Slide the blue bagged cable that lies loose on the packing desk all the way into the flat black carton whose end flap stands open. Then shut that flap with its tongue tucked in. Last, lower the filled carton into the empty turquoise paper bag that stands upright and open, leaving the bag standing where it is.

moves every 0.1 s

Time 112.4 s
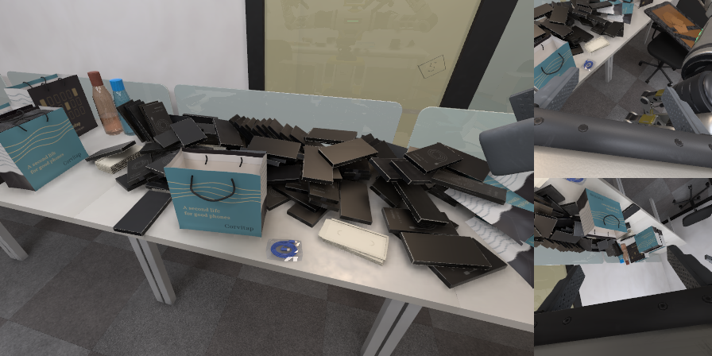C535 R536520287441562552429491430110e619536252 L427519284584548523523508403110e376547224

R500500500500500500485
R498505504500499499500 L501501508
R496514511500497498500 L504503520
R494523518499495498500 L504510533
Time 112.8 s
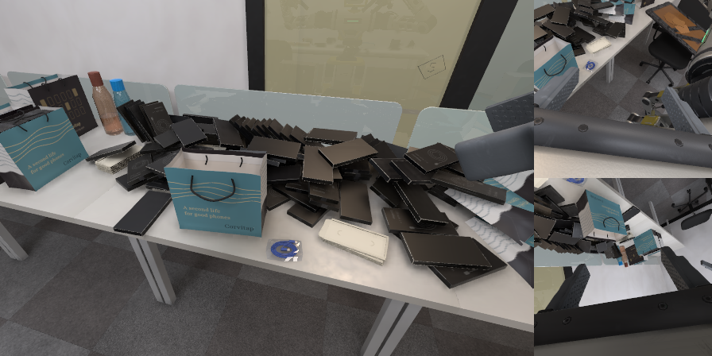C535 R534524291441563550432493427095e619537253 L428520290585548523522508403110e375546226

R492529524499494497500 L501518541
R490532526499493496500 L497525543
R490533526499492495500 L493531541
R491533526499492495500 L491534538
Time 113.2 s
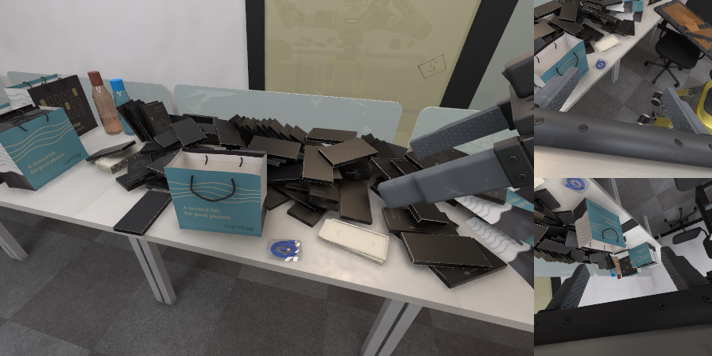C535 R530538302439568541440495420095e615546258 L426532308585548523522507403110e373543233

R491533526499492495500 L490535536500498500500
R490533526499492495500 L488537536500494500500
R490533526499492495500 L487538536500489500500
R491533526499491495500 L487539535499484500500e500501499
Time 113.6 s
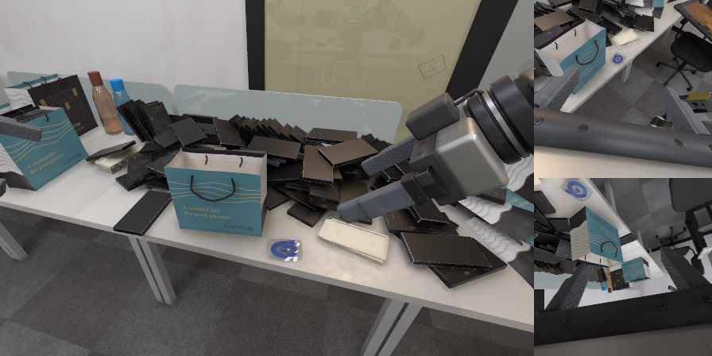C535 R526553313440573532451498413095e610553263 L421548324582548532533507406110e373541237

R492533526499491495500 L487539534499482500500e501504498
R492533526499491495500 L486538533499482499500e500500498
R491533525500491495500 L486537531500482499500e500498502
R491534525499491495500 L487538530499482500500
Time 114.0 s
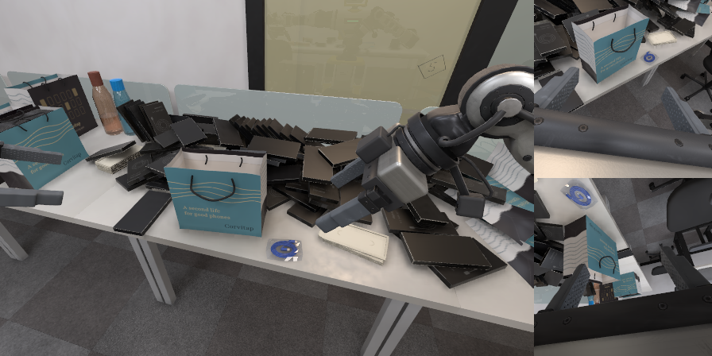C535 R522568325442578522464500407095e602558269 L416566338571548552557505418110e373542237

R491532526499491495500 L488534530499481499500
R492534526499492494500 L488535530499481499500
R493534526500492494500 L488535530499482500500
R493533525500492495500 L489535530499482499500
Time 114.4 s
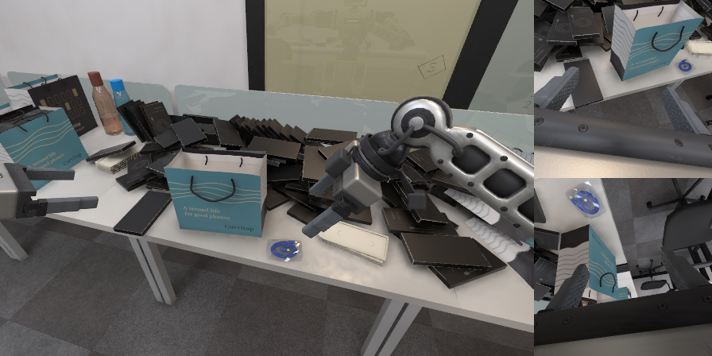C535 R518583336446583513477501403095e593560276 L411582351555549568577503436110e372541242

R493533525499492496500 L490536530499481499500
R494534525499492496500 L491537531499481499500
R495535525500493495500 L492538532499482499500
R496535524500494495500 L494537534499482499500
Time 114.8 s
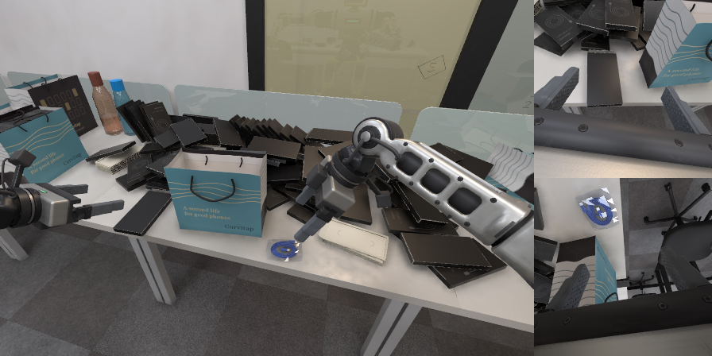C535 R516599347451587506489500401095e581561282 L407598365535549579591501459110e373540256

R496535523500494496500 L496536536499482499500
R498531519500496498500 L499532532499485499500
R499523514 L501524524499490500500
R500514507 L501513513500494500500
